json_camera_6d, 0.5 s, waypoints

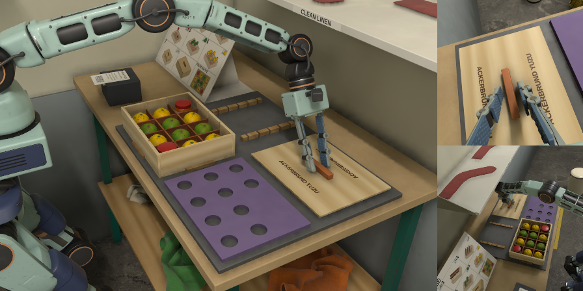R 246 38 1155, 22 97 13, -88 26 -41, 34. Base. Camera 700, 0 -84 -54
{"arm": {"position": [0.246, 0.038, 1.155], "rotation": [0.428, 0.021, -0.903, -0.876, 0.257, -0.409], "gripper": 0.034}, "base": [0.000, 0.000, 0.000]}

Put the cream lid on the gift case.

{"arm": {"position": [0.247, 0.038, 1.155], "rotation": [0.429, 0.022, -0.903, -0.875, 0.256, -0.410], "gripper": 0.007}, "base": [0.000, 0.000, 0.000]}
